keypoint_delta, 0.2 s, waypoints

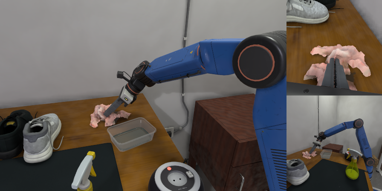R -160 533 866, -67 74 5, 7 1 100, 3. Camera 562, 1 45 89, 100 -1 0

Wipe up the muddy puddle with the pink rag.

R494500527500499494500499503
